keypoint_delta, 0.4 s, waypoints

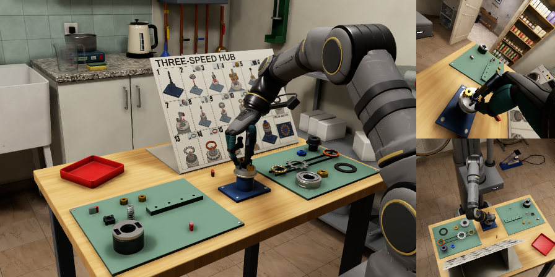R 85 355 804, 8 98 -15, -89 0 -45, 7, tips 13 25 105, 13 53 106, 5 38 54. Base. Camera 422, 1 36 93, 100 -3 0

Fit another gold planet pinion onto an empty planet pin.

R500500500504500502496500498t500497500i500503500m500500503 B500500500
